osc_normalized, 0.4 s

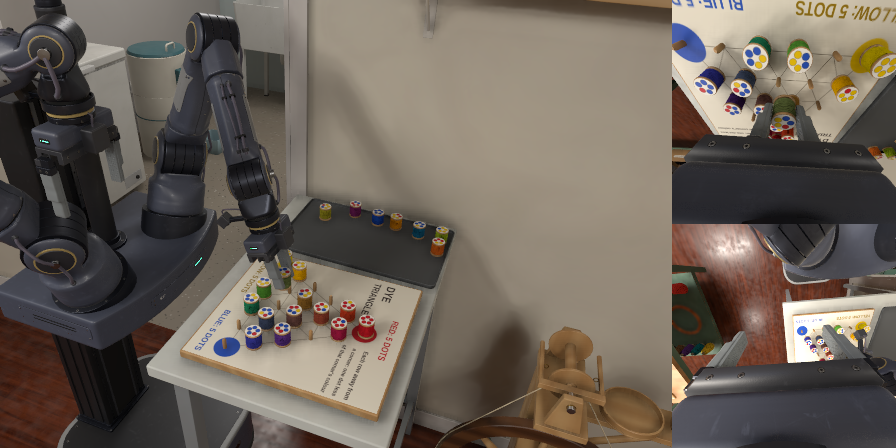R 220 -240 371, 0 0 -100, 0 100 0, 110. L 442 -20 101, 30 0 -95, 3 100 1, 32. Base. Camera 813 -786 791, -27 79 -55, 94 35 4

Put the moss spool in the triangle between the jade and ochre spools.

[0.000, 0.000, 0.000, 0.000, 0.000, 0.000, -1.00, -0.034, -0.059, -0.082, -0.002, 0.005, -0.005, 0.56, 0.000, 0.000, 0.000]
